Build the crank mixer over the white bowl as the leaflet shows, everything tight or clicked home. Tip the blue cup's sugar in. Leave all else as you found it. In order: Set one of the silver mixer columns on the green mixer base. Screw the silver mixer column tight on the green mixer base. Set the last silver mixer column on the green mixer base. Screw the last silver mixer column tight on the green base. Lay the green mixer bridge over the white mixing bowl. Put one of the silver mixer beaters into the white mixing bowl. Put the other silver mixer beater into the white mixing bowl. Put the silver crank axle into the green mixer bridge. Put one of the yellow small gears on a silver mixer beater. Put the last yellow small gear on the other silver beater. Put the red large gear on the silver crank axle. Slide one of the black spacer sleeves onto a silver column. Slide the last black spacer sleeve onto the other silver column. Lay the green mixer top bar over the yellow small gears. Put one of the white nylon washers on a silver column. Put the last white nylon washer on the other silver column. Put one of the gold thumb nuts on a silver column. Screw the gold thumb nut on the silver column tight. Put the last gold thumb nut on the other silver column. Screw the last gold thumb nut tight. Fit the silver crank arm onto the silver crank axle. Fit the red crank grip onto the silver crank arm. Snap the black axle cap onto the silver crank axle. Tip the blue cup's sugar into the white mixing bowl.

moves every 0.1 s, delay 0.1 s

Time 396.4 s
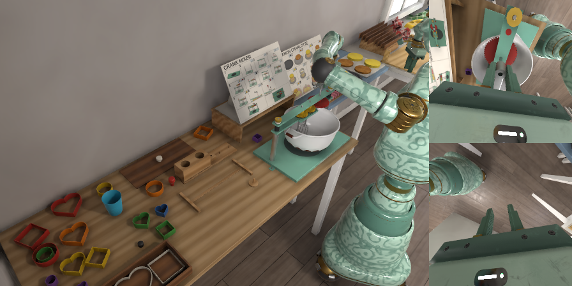C540 R749710646500600500502500600031e815675625 L627706600500600500571500429021e601650533

L502500499500508500500
L503499500500501500500
L503500501500495500500
L500500501
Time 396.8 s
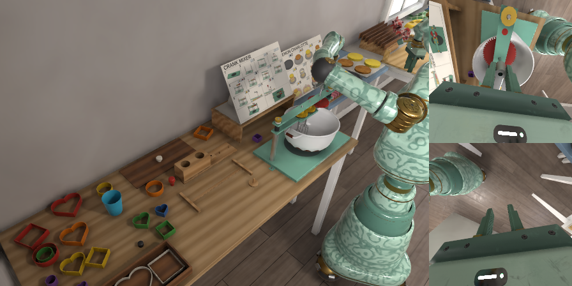C540 R749709646500600500502500600031e815675625 L628707600500600500566500425021e601650533

L498500501500498500500
L499501500
L500502500
hold
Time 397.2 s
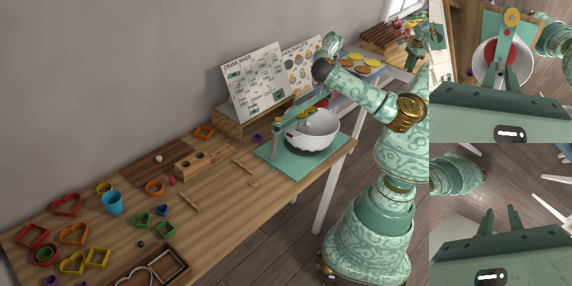C540 R749709646500600500502500600031e815675625 L627707601500600500568500427021e601650533

hold
hold
L500507499
L500514499
L500517500
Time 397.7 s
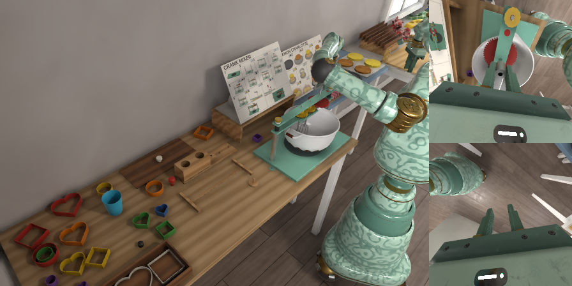C540 R749709646500600500502500600031e815675625 L627709601500600500568500427021e601651533

L500517500
L501513499
L501508499
L501504500
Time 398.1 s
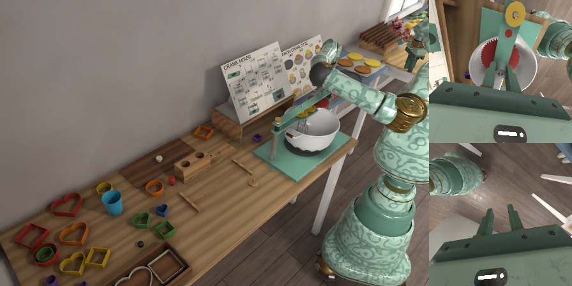C540 R749709646500600500502500600031e815675625 L627716601500600499569500427021e600655534

hold
hold
L500501500
L500502500
hold
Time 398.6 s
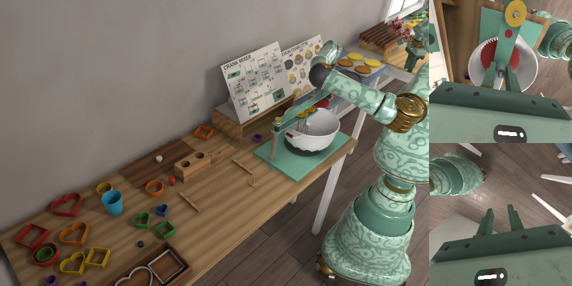C540 R749709646500600500502500600031e815675625 L627717601499600500568500427021e600656534

hold
hold
L501500500500500500521
hold
hold
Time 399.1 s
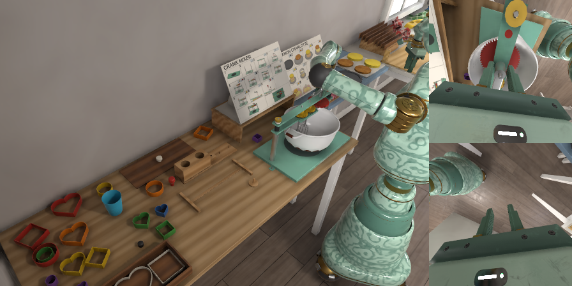C540 R749709646500600500502500600031e815675625 L627717601499600499568500427042e600656534

hold
L500498499
L500491499
L500482500
L499474500
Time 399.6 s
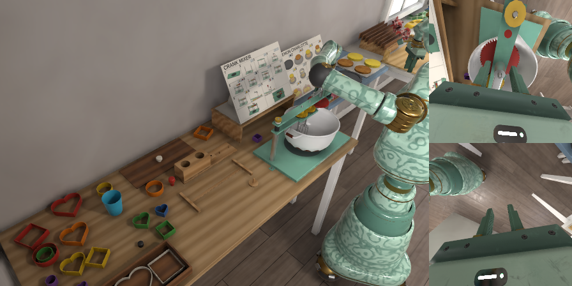C540 R749709646500600500502500600031e815675625 L627716601500600500568500427042e600655534

L497471499
L486474497500501500500
L473480495
L461490492500501499500
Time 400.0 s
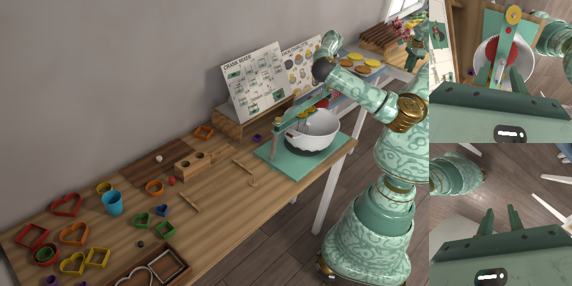C540 R749710646500600500502500600031e815675625 L625704600499600500568500427042e601649532

L453498491
L453507491500501500500
L456515492500502501500
L460525493
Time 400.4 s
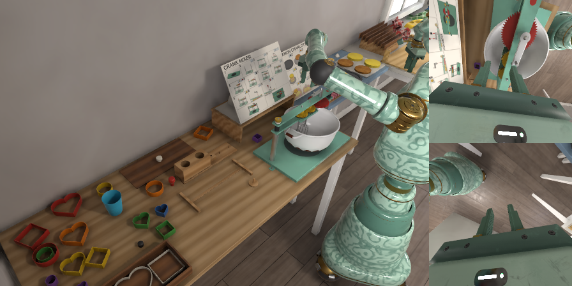C540 R749709646500600500502500600031e815675625 L608702597501600500567500426042e597649524

L463532493
L464534493500501500500
L464534493
L464534493500501501500
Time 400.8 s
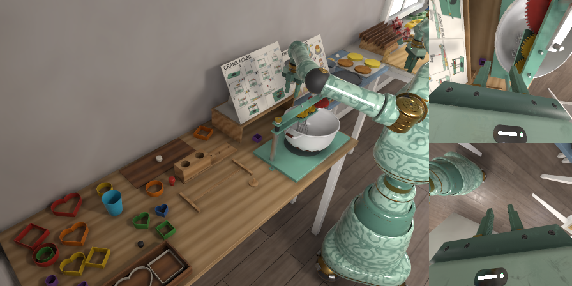C540 R749709646500600500502500600031e815675625 L591714594500600500566500425042e594656521

L465534493500501501500
L466534493
L467536494500501501500
L475536496
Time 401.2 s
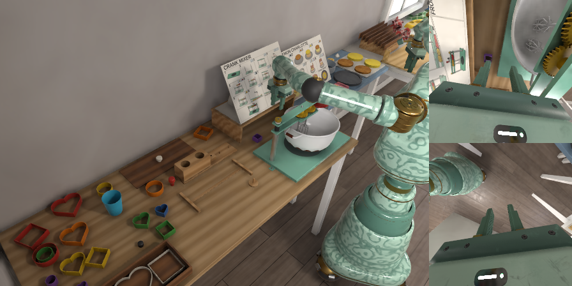C540 R749709646500600500502500600031e815675625 L575729591500600500565499424042e593665522

L484534497
L491526498
L496516499
L498507500
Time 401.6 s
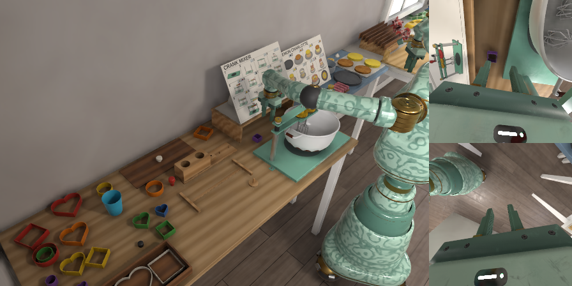C540 R749709646500600500502500600031e815675625 L565745588500600499564499423042e593675525

L500502501
hold
hold
hold
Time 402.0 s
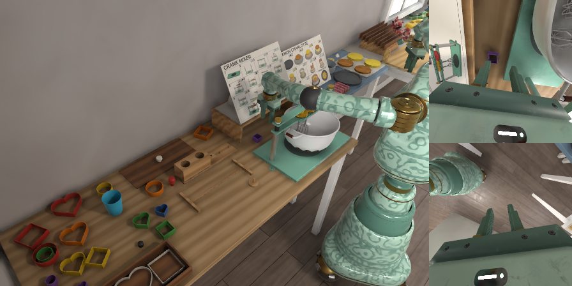C540 R749709646500600500502500600031e815675625 L564748589500600500564500423042e594676525

B500503500
B501509500
B502516499
B503523499
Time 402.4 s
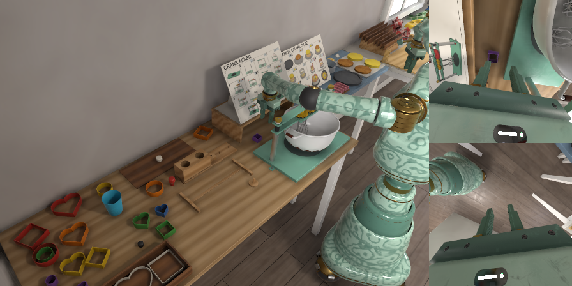C540 R748710645500600499502501600031e814675624 L563748588499600500564500423042e592676524

B504529499
B504535498
B505541498
B505546498
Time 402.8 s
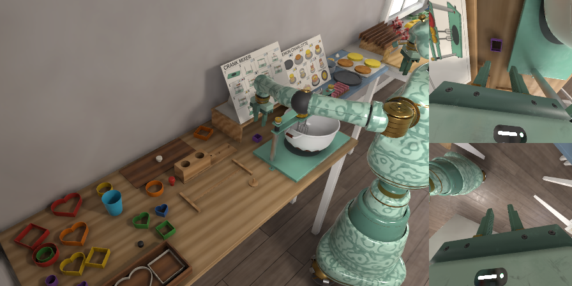C540 R738710637500600499502501600031e804675616 L553748581499600500564500423042e582676517

B506551498
B507555498
B507559498
B507561497
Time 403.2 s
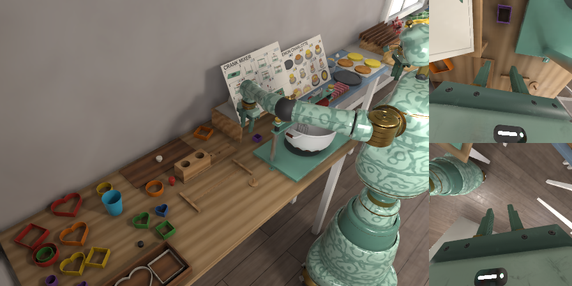C540 R721710623500600500503500600031e787675601 L535748568499600500563500423042e564676504

B508563497
B508565498
B508567497
B508567497
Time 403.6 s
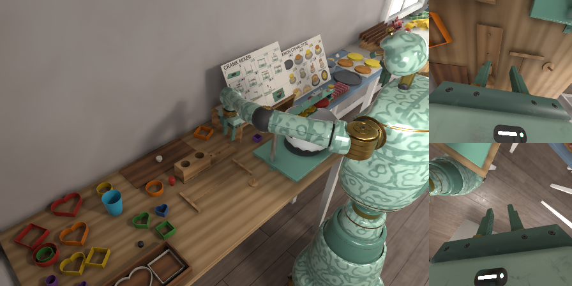C540 R700710606500600500504500600031e765675584 L513748553499600500563500422042e542676488

B508566497
B508564497
B507563498
B507561498
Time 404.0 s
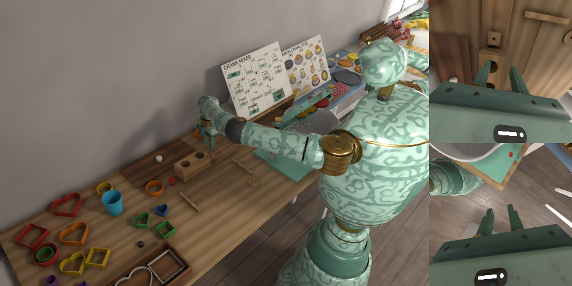C540 R677709588500600500505500600031e742675566 L490748536500600500562500421042e518676472

B507557498
B506553498
B506548498
B505544498
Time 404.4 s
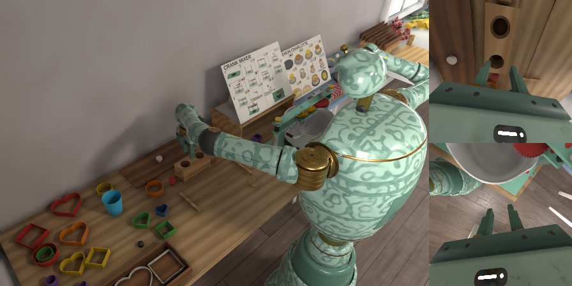C540 R656709573500600500505500600031e722675550 L469748522500600500561500421042e497676458

B504538498
B504533498
L501499500 B504527499
B503520499
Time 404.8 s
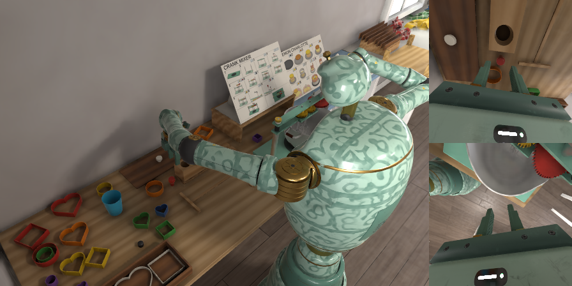C540 R644709563500600500506500600031e708675539 L457748514500600500561500421042e483676448

B501513500
B500507500
hold
hold
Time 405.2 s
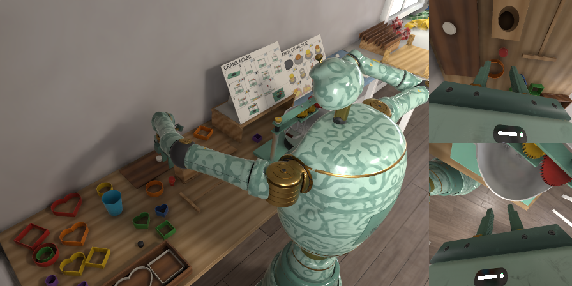C540 R638709559500600500506500600031e703675535 L450748509500600500561500421042e478676445

hold
hold
hold
hold
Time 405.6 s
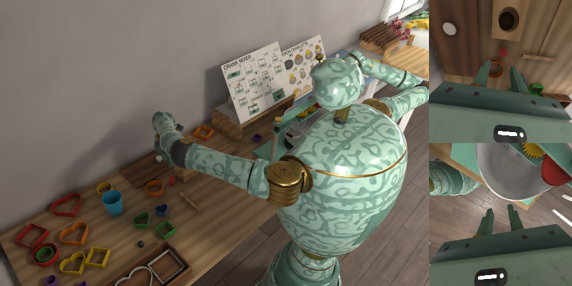C540 R638709559500600500506500600031e703675535 L450748509500600500561500421042e478676445

L500501500500500500503
L501509498
L502518497500500500503
L502527496500499500500
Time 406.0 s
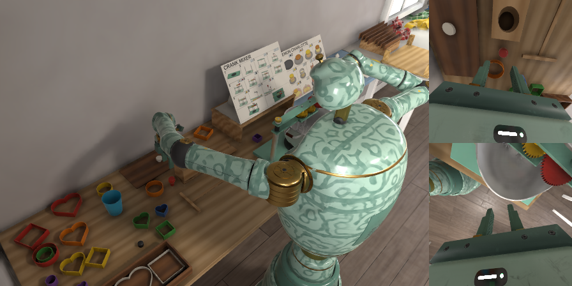C540 R638709559500600500506500600031e703675535 L450750509500600500561500421045e478677445

L503532495
L503528495
L502518497
L501509499
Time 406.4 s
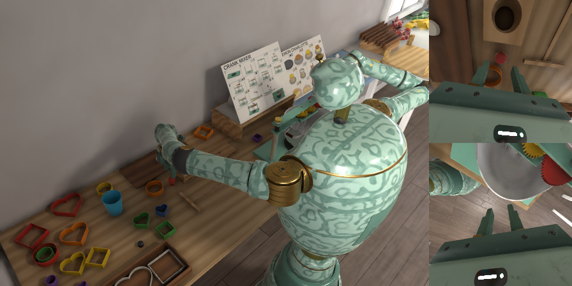C540 R638709559500600500506500600031e703675535 L451762507500600499562500421048e478684445

hold
hold
L500499499
hold
